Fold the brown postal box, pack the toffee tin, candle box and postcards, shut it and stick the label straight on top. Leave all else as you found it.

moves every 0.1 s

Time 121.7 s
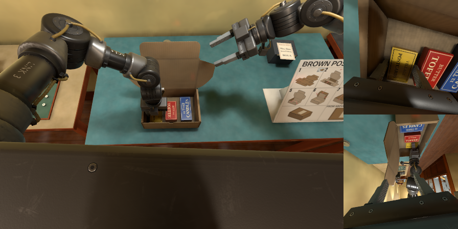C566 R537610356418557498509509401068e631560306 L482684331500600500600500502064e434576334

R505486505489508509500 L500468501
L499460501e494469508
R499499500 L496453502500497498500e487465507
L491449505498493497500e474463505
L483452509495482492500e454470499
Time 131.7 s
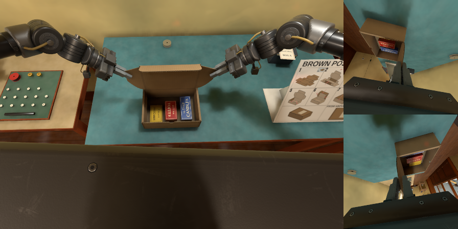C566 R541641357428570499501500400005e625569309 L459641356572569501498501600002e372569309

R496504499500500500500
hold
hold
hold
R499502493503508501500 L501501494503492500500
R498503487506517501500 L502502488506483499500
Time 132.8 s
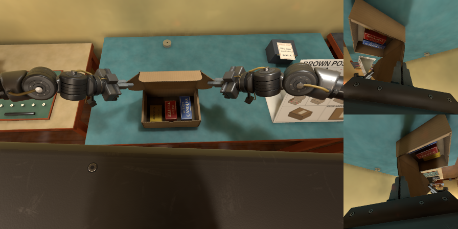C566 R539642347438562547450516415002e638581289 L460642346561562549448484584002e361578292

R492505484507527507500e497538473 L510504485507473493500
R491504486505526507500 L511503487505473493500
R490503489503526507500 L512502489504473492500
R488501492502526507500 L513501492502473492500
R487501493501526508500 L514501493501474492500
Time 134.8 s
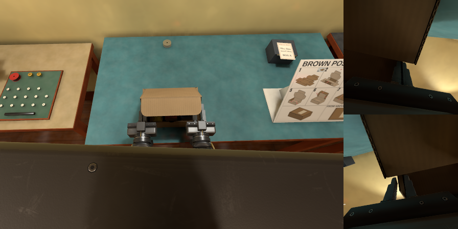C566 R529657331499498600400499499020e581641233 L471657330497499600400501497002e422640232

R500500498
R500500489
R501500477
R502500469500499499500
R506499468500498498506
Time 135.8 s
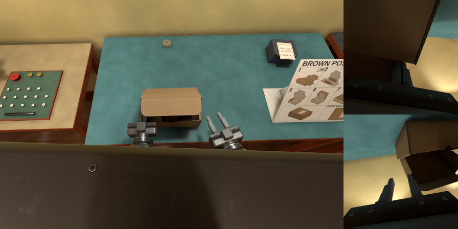C566 R543651316466522591407507464036e618625230 L471657330497499600400501497002e422640232

R505476505483471489505
R496475506484472489500
R495476506484473490505
R494477507485474490500
R494479507485475490500
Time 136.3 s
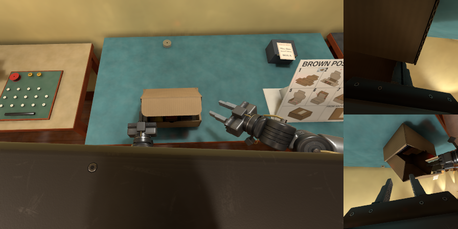C566 R541639319437551559435506424046e645595256 L471657330497499600400500497002e422640232

R490482507485475490505
R485483508484475490500
R476486510483475490505
R461491511484476490500
R450498512486478490505e443488582
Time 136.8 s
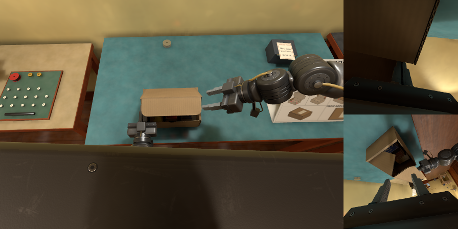C566 R529633323431571515471491405061e638579289 L471657330497499600400500497002e422640232

R443501511487479491500e433490576
R444502510488481492504e429489565
R448503509489482493500
R458506506491485494500
R469509503494489496500
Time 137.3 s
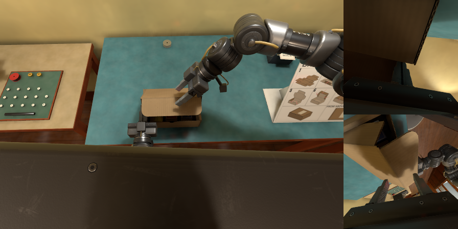C566 R505635327441578481499475403065e606575319 L471657330497499600400500497002e422640232

R482513499498494497500
R493516497501498499500
R499514496
R501508497
hold
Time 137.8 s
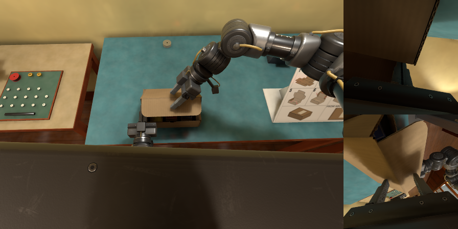C566 R501640327443579479501475403065e598578322 L471657330497499600400501497002e422640232

hold
L500498500501500499518
hold
hold
hold
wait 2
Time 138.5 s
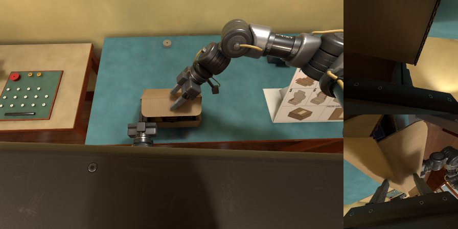C566 R501640327443579479501475403065e599578322 L471657330497498600400501497009e422640232

hold
hold
L500501499
L500501490
L500501479500501501500
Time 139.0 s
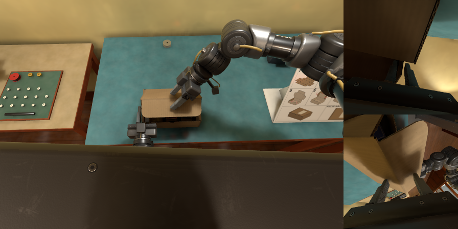C566 R501641326443579479501475403065e599578321 L471657327497498600400501497020e422640231

L499500470
L497499468499502501506
L487497474495507503500
L474494483491515505511
L464491494487522508500
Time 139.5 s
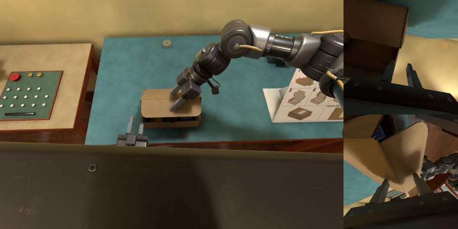C566 R501641327443579479501475403065e598578322 L464656316511507599401496511031e407635223

L462490501486526510506e395455531
L470490511489529515500
L479492519494532520506
L487494525497534523500
L489496528497534524507
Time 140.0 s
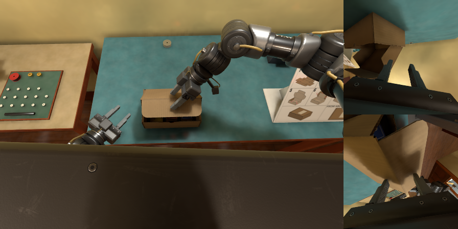C566 R501640326443579479501475403065e599578322 L453651323553531579425473561050e364609245

L489497530497534523500
L489497530497534523506
L491498530497534523500
L494499530497534524507
L499500530499534523500
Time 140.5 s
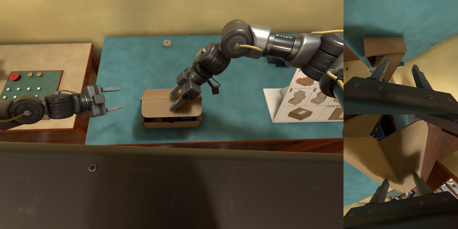C566 R501640326443579479501475403065e599578322 L448651337570559541485457589063e354586270

L504501530502534522508
L513504530507534520500
L519507531512533518509
L526510529516534516500e538499555
L530511528517534516509
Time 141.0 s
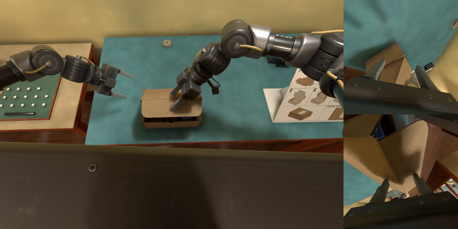C566 R501640326443579479501475403065e599578322 L456654351563576514549447569087e368585297

L531512527517534516500
L531513526516533516508
L531513525516533516500
L533514524516533516503
L536518518513526514500
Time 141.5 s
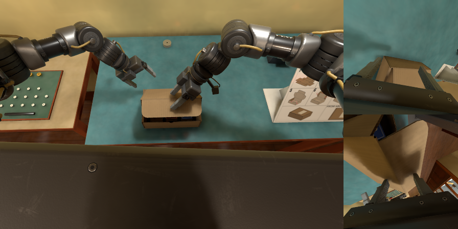C566 R501640326443579479501475403065e599578322 L472661364546589505588454514100e393581321

L539522510508517512500
L540526500504508510500
L540526495502503509500
L534523492501500507500
R500501499501500500497 L526516492500500505500
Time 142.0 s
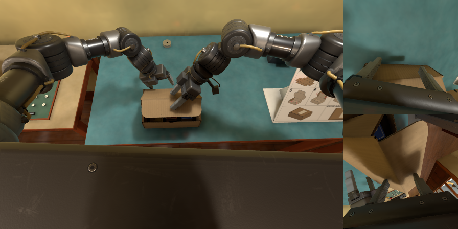C566 R501640326443579479501475403065e599578321 L491673364532594506595467501100e419585329

R500503498506500500500 L514509490
R500506497512500500495 L506504488
R500509496515500500500 L501501490
R499509496516500500496
R500509497516500500500
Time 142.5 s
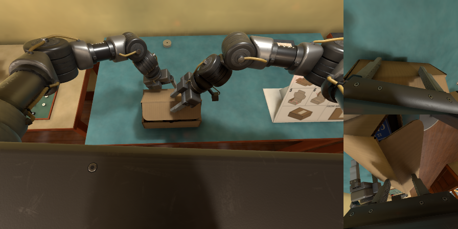C566 R501644325443582496501496400056e602581319 L494674360531595505595469501101e422587328

R501508499516500500496
R501509498517500500500e506511492
R500509498517500500496e506513491
R500509499517500501500e506516489
R500509500517500501495e507520486
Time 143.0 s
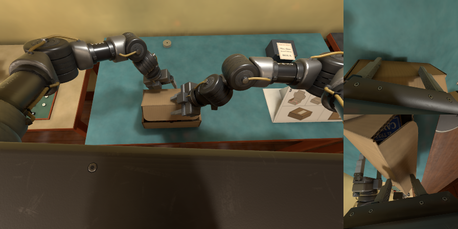C566 R502648324442579519502525403045e604587315 L494674360531595505595469501100e422587328

R500508502517500501500e507523483
R499507502516500500495e507525481
R499507502517500500500e508529476
R499507502517501501495
R499508502517501501500
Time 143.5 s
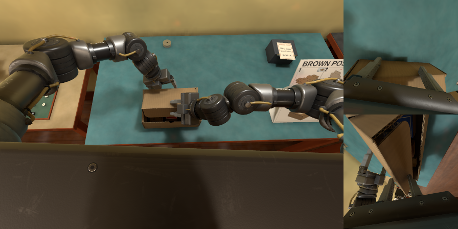C566 R501651324442570540501551414036e608599305 L493674360531595505595469501100e422587328

R500508501517500500497
R500509501515500500500
R501511499513501500500
R501512499511501501500
R501513498509501500506
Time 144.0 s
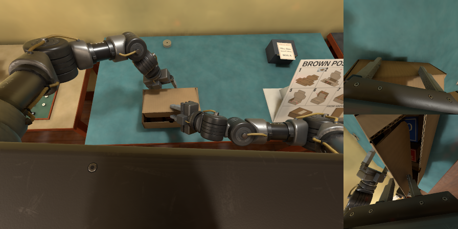C566 R501656323441560555502568427034e610616286 L493674360531595505595469501100e422587328

R501513498506501500500
R501512497503501500514
R501508496496501499500
R500503496489501498508
R499499496484502497500
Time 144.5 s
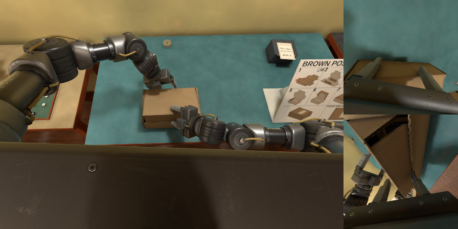C566 R501659320443564552502564423056e609618283 L493674360531595505595469501100e422587328

R499498495483502497508e493472543
R499498493482502497500
R500499493482502496505
R501502495482502496500
R501506496482501497500
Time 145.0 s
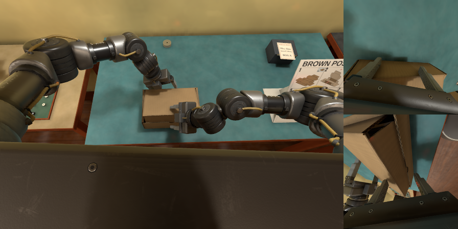C566 R501659317448578535501542409069e604606302 L494675360531595505595469501100e422587328

R502512497483500498500
R502516498486500499500
R501516499490500499500
R500514500494500499500
R500509500
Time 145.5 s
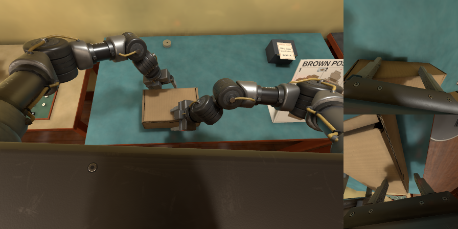C566 R502665316450584518502522402069e600603307 L493674360531595505595469501100e422587328

R500505500499500500500
hold
hold
hold
R500504500
R500505500 L500498501
